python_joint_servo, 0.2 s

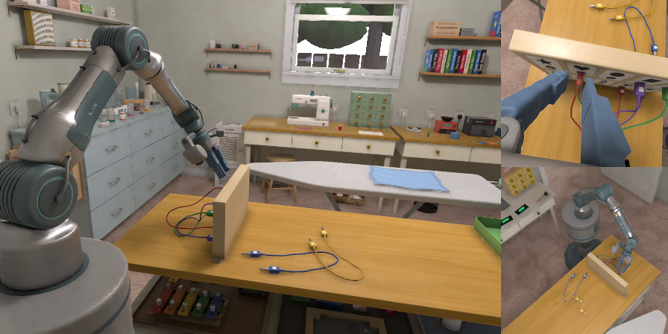R joints 33 41 89 -42 51 -65, 496 -460 971, -19 -50 -85, -87 49 -9, 28. Torso joints 184. Base. Camera -684 -257 1382, 92 -24 -30, -24 -97 4
arm.servo_j([0.583, 0.712, 1.546, -0.730, 0.893, -1.135])
arm.gripper.move(0.028)
torso.move(0.184)
base.move(0.000, 0.000, 0.000)

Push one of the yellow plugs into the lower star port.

arm.servo_j([0.654, 0.611, 1.588, -0.568, 0.811, -1.120])
